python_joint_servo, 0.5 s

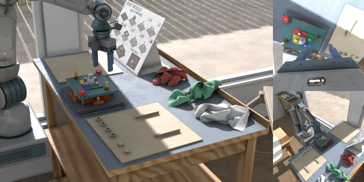R joints 64 1 59 114 -1 66 -29, 434 -32 1027, 0 0 -100, 42 -91 0, 70. Torso joints 428. Base. Camera -125 -1539 1674, 38 82 -43, 91 -43 0
arm.servo_j([1.115, 0.009, 1.038, 1.984, -0.014, 1.152, -0.500])
arm.gripper.move(0.070)
torso.move(0.428)
base.move(0.000, 0.000, 0.000)

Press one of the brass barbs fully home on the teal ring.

arm.servo_j([1.160, -0.261, 0.891, 1.998, 0.204, 1.316, -0.766])
